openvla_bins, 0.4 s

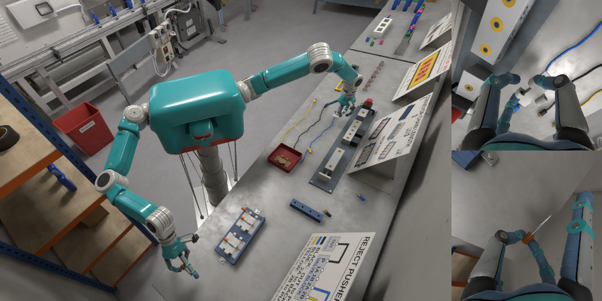R -158 418 851, 28 89 37, -66 46 -60, 9, tips 0 -11 123, 90 0 114, 0 11 123, -88 0 115. L 647 -209 1297, 16 63 76, -72 60 -35, 34, tips 0 23 123, 23 0 123, 0 -24 124, -96 0 109. Camera 995, -11 -64 -76

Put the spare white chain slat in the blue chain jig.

128 128 128 128 128 128 0 128 128 128 128 128 128 128 128 128 128 128 128 122 130 121 132 144 114 39 128 128 128 128 128 128 128 128 128 128 128 128
